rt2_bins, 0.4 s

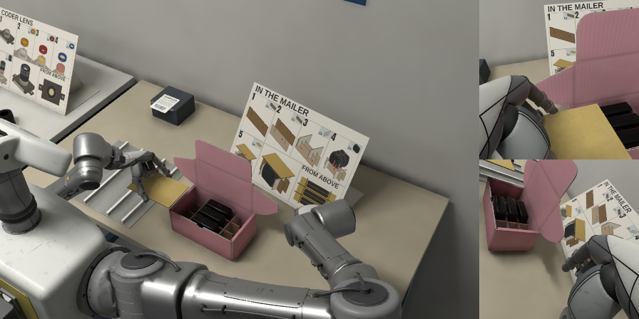R 517 -353 187, 0 0 -100, 71 71 0, 71, tips 9 -8 133, 16 111 135, 7 47 80, -11 44 71. L 501 100 159, 1 -50 -87, -100 -7 2, 61, tips 10 1 134, 16 -104 136, 7 -49 68, -11 -47 60. Base. Camera -270 -674 1257, 61 39 -68, 53 -85 -1

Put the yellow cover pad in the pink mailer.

0 128 128 128 128 128 128 80 128 128 128 128 128 128 128 128 128 128 128 128 141 56 115 128 129 127 142 128 128 128 128 128 128 128 128 128 128 128 128 128 128 128
